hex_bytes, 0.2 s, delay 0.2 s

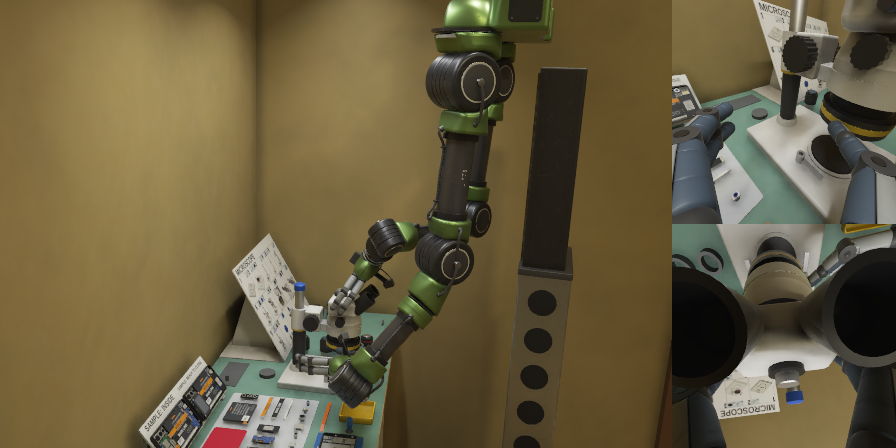R 32 589 1579, -52 85 5, -20 -6 -98, 97, tips 0 -57 145, 12 57 146, -12 57 146. L -19 703 1483, -56 16 81, 82 2 57, 105, tips 0 59 147, 12 -63 147, -12 -63 147. Base. Camera 1591, 1 23 97, 100 -3 0

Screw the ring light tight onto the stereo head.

80080080080080080057E8008008008008008008008008008028F78018457EE7FC19D8008197F9800800800800800800800800800
